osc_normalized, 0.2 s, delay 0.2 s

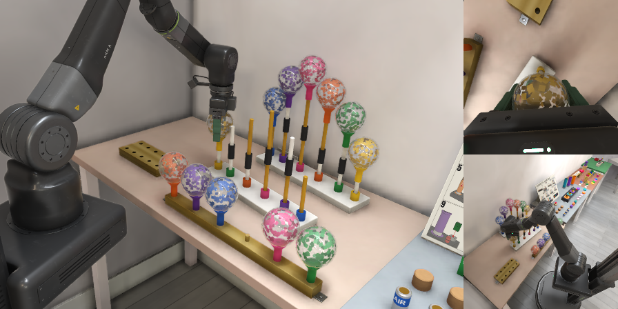R 596 -158 146, -1 0 -100, 97 26 -1, 81. Base. Camera -518 -669 661, 83 35 -43, 41 -91 4

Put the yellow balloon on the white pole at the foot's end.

[-0.004, 0.002, -0.018, 0.000, 0.000, 0.000, -0.42, 0.000, 0.000, 0.000]
